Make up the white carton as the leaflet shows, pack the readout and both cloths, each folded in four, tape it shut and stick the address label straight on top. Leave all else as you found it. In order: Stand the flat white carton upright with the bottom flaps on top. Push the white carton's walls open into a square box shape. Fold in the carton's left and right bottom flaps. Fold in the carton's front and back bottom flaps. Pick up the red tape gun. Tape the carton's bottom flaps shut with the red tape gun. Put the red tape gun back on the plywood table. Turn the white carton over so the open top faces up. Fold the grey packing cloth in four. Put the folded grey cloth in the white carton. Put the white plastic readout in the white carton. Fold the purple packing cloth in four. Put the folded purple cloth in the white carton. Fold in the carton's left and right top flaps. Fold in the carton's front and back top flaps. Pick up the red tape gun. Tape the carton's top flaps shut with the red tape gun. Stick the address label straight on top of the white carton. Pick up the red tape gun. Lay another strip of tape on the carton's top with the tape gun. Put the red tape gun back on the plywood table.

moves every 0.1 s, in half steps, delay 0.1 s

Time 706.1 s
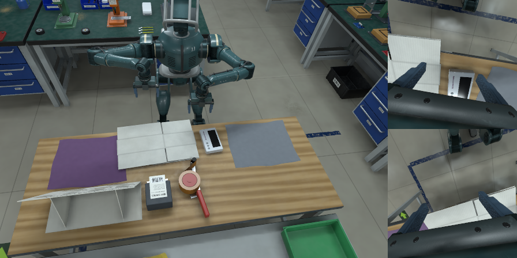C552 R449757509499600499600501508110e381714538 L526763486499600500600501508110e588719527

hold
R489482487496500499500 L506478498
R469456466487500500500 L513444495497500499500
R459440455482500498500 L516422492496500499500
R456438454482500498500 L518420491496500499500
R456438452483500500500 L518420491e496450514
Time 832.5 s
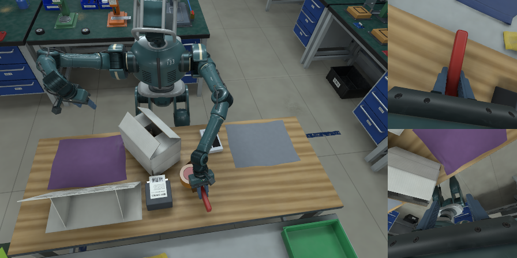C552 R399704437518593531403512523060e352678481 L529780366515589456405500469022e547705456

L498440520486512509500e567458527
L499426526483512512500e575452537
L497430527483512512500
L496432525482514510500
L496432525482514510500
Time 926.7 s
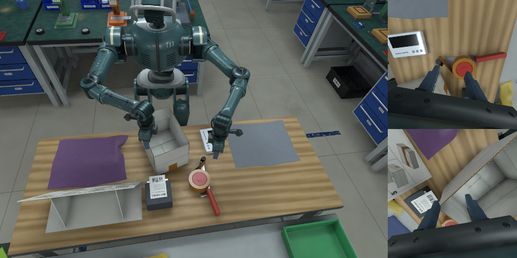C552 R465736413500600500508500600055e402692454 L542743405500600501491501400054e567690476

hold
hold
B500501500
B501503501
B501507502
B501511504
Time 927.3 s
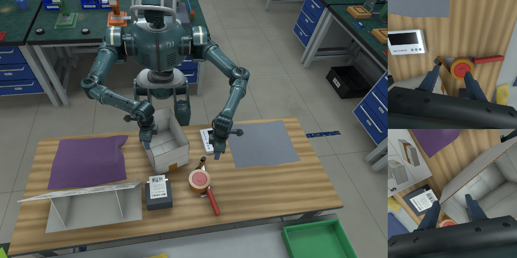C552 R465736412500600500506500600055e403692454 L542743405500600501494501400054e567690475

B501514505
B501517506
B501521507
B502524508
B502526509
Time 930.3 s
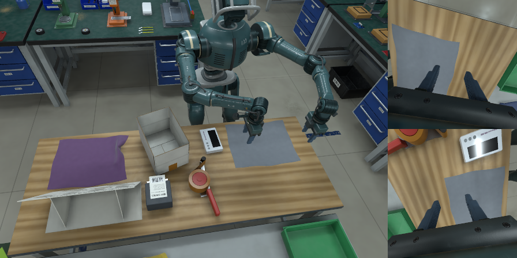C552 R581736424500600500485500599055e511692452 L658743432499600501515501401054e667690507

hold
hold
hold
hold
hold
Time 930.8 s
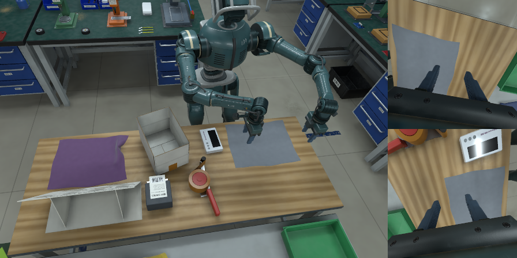C552 R580736424500600500485500599055e511692452 L658743433500600501515501401054e667690507

R502538499 L503532501
R505576496 L507566502
R507590495 L510580503
R505588496500498500500 L510576503
R504588499 L508576504
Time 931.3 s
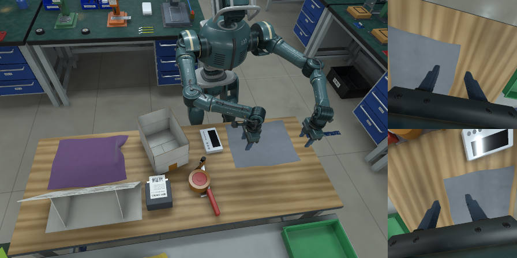C552 R582752423500600500485500599055e512699453 L659756433500600501515501401054e667695507

R506586498 L507574502497498499500
R505586496e516534509 L507576502
R505588496e519534510 L510578503
R505586496 L508576504
R505584496500498500500 L505572502
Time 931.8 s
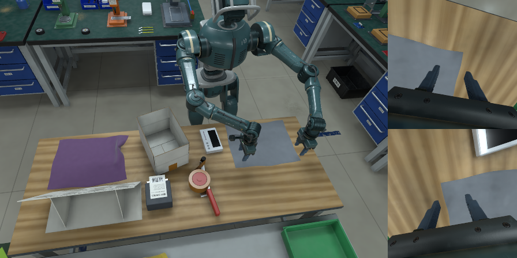C552 R583776422500600500485500599055e516710455 L661778434500600500516500401054e665705507

R504570499 L504564501
R500552500 L503552501
R500530500 L500530500
R500508500
L500498500
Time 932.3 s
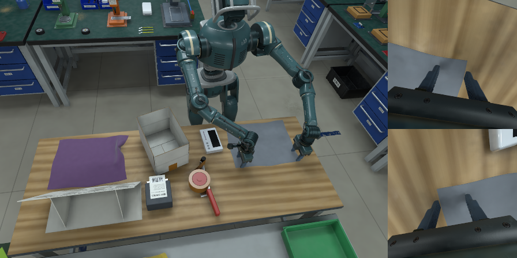C552 R584791422500600500484500599055e521718459 L662791434500600500516500401054e661713505

hold
R500500500 L500500500
R500504500 L500504500
R501508502 L498508501
R501510502 L499510503
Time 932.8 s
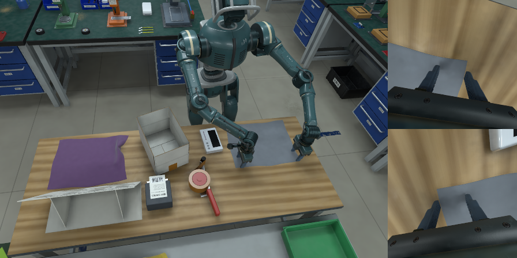C552 R583791422500600500484500599055e521718459 L662791434500600500516500401054e661713506

R499510503 L501510502
hold
L498502501
hold
hold
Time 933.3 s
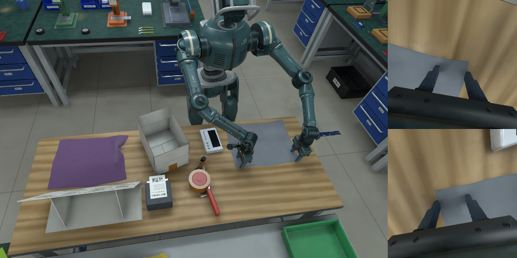C552 R583793422500600500484500599055e521719460 L662793434500600500516500401054e660714506

R500504500 L502502499
R500506500 L500504500
R500506500
L500502500
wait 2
L502504499
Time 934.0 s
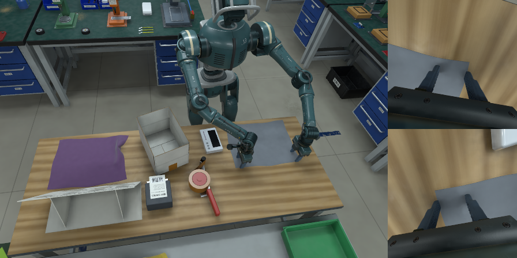C552 R583793422500600500484500599055e521719460 L662794434500600500516500401054e660714505

L502508499
hold
hold
R500504500500500500494 L500504500500500500492
hold
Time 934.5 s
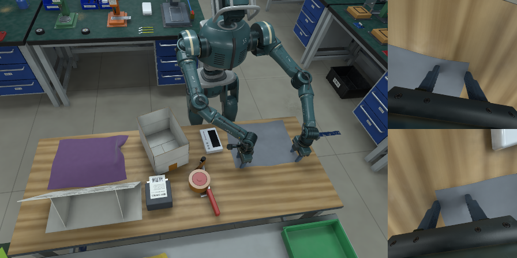C552 R583793422500600500484500599055e521719460 L662794434500600500516500401054e660715505

hold
L500504500
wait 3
L500504500500500500503
hold
L500504500500500500497
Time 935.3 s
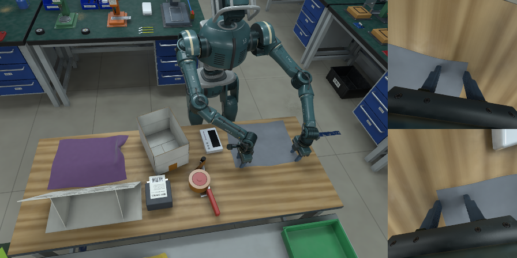C552 R583793422500600499484501599049e521719460 L662794434500600500516500401050e660714505

hold
hold
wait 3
L500504500500500500503
hold
hold
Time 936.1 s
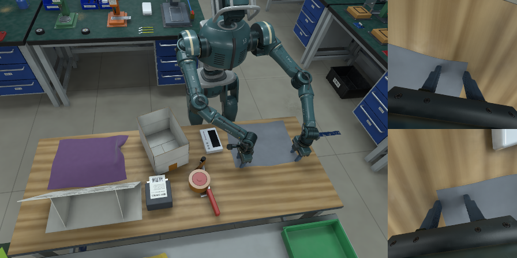C552 R583793422500600499484501599049e521719460 L662794434500600500516500401050e660714505

L500504500500500500497
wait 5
L500504500500500500503
hold
hold
hold
L500504500500500500503
L500504500500500500503
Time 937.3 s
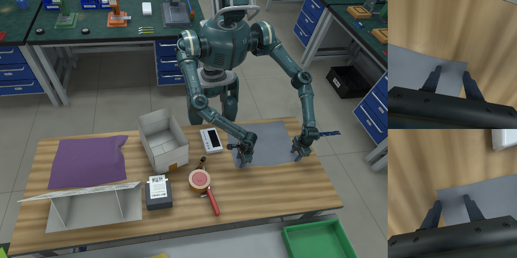C552 R583793422500600499484501599049e521719460 L662794434500600500516500401047e660714505

L500504500500500500497
hold
hold
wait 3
L500504500500500500503
hold
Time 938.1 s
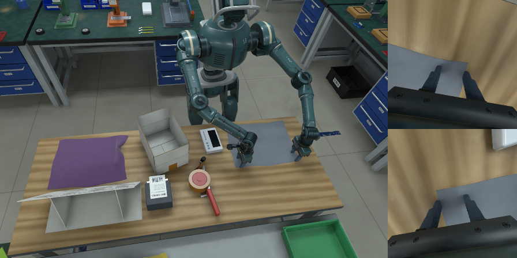C552 R583793422500600499484501599049e521719460 L662794434500600500516500401047e660714505

hold
L500504500500500500497
hold
hold
hold
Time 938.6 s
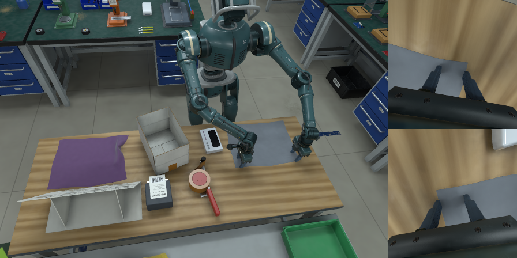C552 R583793422500600499484501599049e521719460 L662794434500600500516500401047e660715505

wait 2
L500504500500500500503
hold
L498504501501502502497
hold
L501504502500500500500
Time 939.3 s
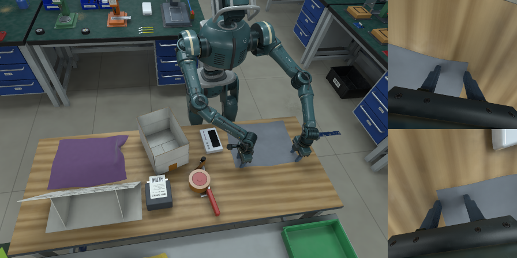C552 R583793422500600499484501599049e521719460 L662794434500600500516500401050e659715505

L501504502500500500508
R501504502503500501490 L500504500500500500490
R501504502503500501490
R498504501501500502490
R498506501500500500504
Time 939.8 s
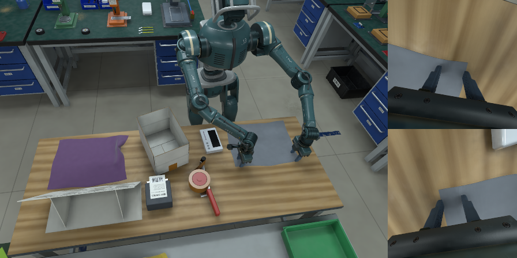C552 R584793422500600500484500599038e521719460 L662794434500600500516500401047e660715505

hold
L500504500500500500503
hold
hold
R500504500501500502490 L498504501500500500490
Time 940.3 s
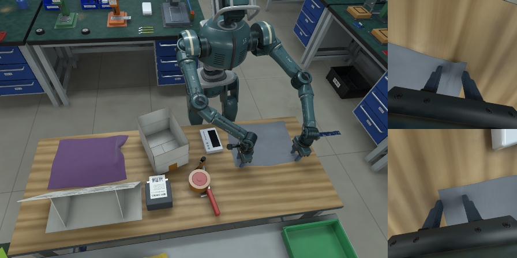C552 R584793422501600499484501599043e521720460 L662794434500600500516500401043e660715505

R500504500501500502490 L498504501500500500490
R498504501503500501495
R498504501502500499504 L503504501500500500503
hold
hold
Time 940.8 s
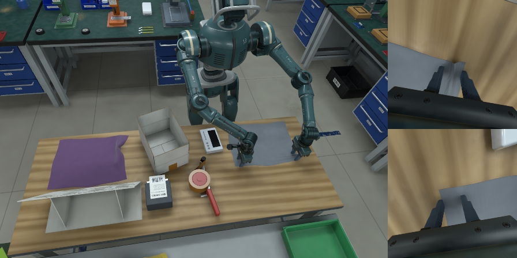C552 R584793422501600500484500599037e521719460 L662794434500600500516500401036e660715505

R500504500501500502490 L500504500500500500492
R498504501501500502490
L500504500500500500490
R498504501500500500504
L501504502500500500509
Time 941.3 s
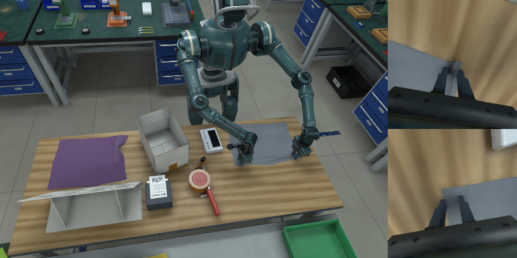C552 R584793422500600500484500599028e521719460 L662794434500600500516500401022e660715505

hold
hold
hold
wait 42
R500504500501500502490 L500504500502500499492
R500504500501500502490
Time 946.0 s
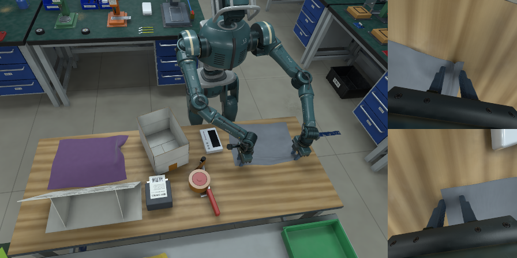C552 R583793422500600500484500599031e521720460 L662794434500600499516499401030e660714505

L500504500500500500490
R498504501500500500503
L500504500500500500509
hold
hold
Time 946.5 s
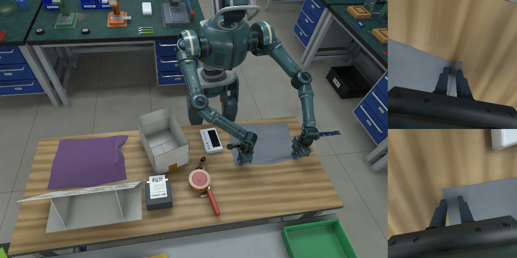C552 R584793422500600499484501599025e521720460 L662794434500600500516500401022e660715505

L501504502
R500504500503500501490 L501504502500500500492
R500504500503500501490
R498504501500500500494 L502504499500500500490
R498504501500500500504
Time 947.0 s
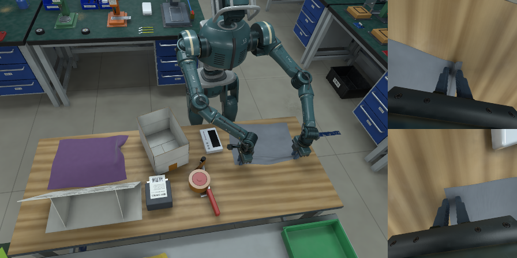C552 R584793422500600500484500599015e522719460 L662794434500600500516500401012e660714505

L500504500500500500510
hold
hold
hold
hold
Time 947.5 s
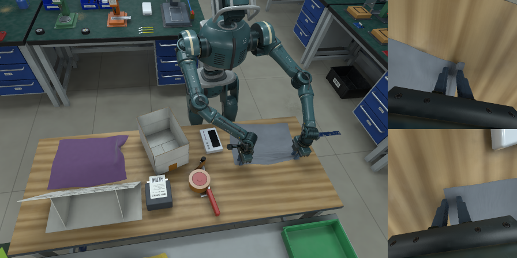C552 R584793422500600500484500599019e521720460 L662794434500600499516499401019e660715505

L501504502
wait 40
R500504500500500500490 L501504502503500501490
R500504500500500500490 L501504502503500501490
R498504501501500502497 L500504500
R498504501501500502505 L500504500500500500504
hold
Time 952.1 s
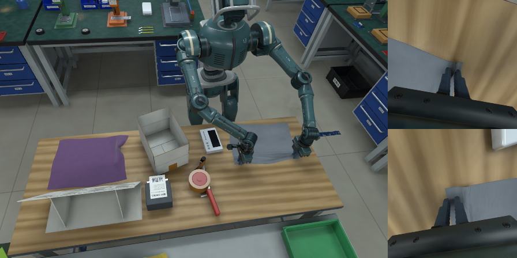C552 R584793422500600500484500599012e521720460 L662794434500600500516500401009e659715505

hold
R499504498500500500493 L500504500500500500493
R499504498500500500493 L500504500500500500493
R498504501500500500494 L500504500500502500495
hold
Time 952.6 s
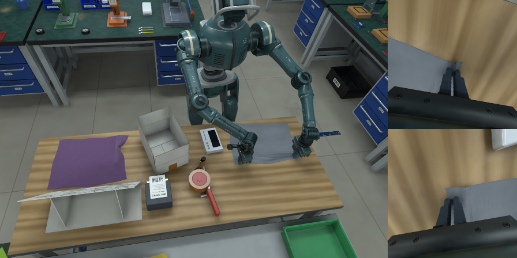C552 R584793422500600500484500599003e521720460 L662794434500600500516500401003e659715505

L501504502
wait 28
R500504500
hold
hold
hold
hold
hold
hold
hold
hold
hold
hold
hold
hold
hold
hold
hold
hold
hold
hold
hold
hold
hold
hold
R500494500 L501494502
R500484500 L501482502
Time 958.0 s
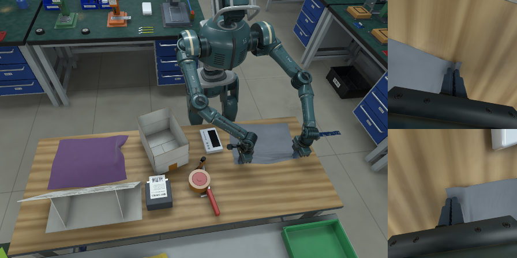C552 R584793422500600500484500599002e521720460 L662794434500600500516500401003e660715505

R500476500 L500474500
R500474500500500500495 L500476500
L500486500
R500496500
L500500500
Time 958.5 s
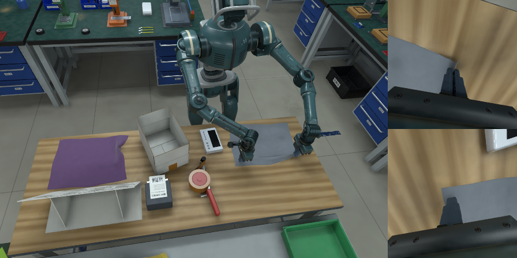C552 R583788422500600500484500599000e519717459 L662789434500600500516500401003e662712506

hold
hold
hold
R501502502500500500540
R502504506500500500540
R501506508500500500540
